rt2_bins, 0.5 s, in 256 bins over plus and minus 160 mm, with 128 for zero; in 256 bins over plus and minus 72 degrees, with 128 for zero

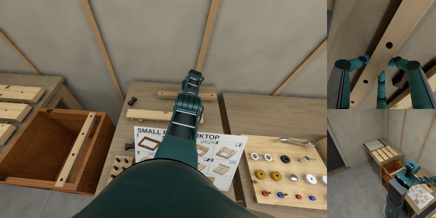R 686 -191 30, 0 0 -100, -99 12 0, 38, tips 0 -38 153, 19 11 149, -19 11 149. Base. Camera 103 -4 728, 58 -3 -82, -6 -100 0

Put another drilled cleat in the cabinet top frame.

0 137 116 195 130 128 136 215 128 125 130 132 130 131 124 131 131 128 128 128
